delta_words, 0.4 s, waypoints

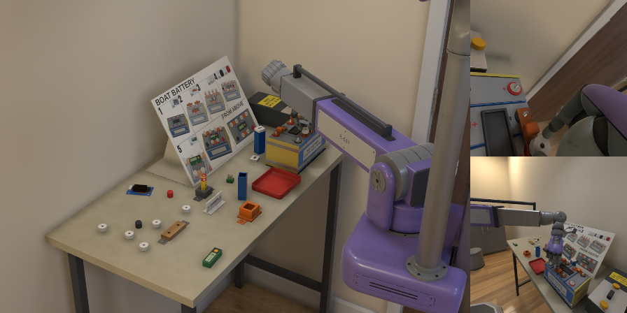R 230 1108 2089, 0 100 1, 99 0 17, 2, tips 15 32 121, 16 65 123, 7 33 77, -8 29 70, -17 31 62. Base. Camera 1245, 0 50 86, 100 0 0

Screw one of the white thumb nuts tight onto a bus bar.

R away 2 tipnear 1 cw 27 open 1t500499500i500500500r500500500l500500499 B500500500
